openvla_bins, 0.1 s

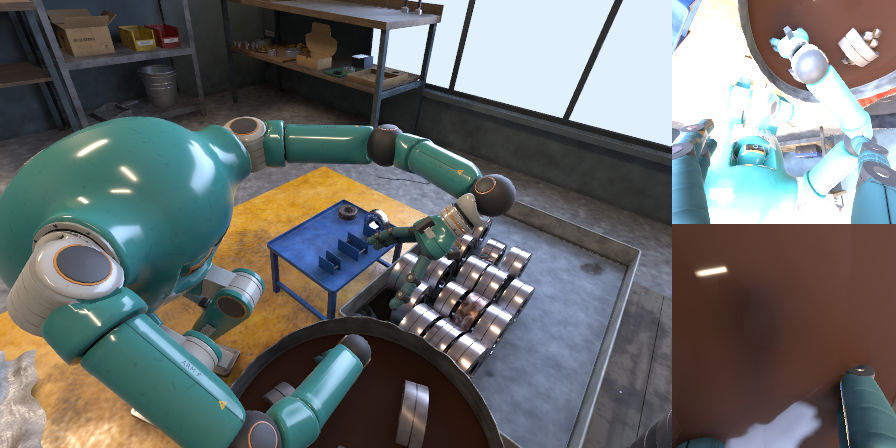R -22 401 920, -25 57 78, -53 -76 39, 28, tips 0 -22 144, 12 23 147, -12 22 147. L 92 89 680, -74 59 33, 13 61 -79, 126, tips 0 82 141, 12 -81 143, -12 -81 143. Base. Camera 1114, 5 -80 -60

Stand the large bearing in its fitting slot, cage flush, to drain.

130 126 123 139 123 135 26 128 128 128 128 128 128 128 128 128 128 128 128 128 128 128 255 128 128 128 128 128 128 128 128 128 128 128 128
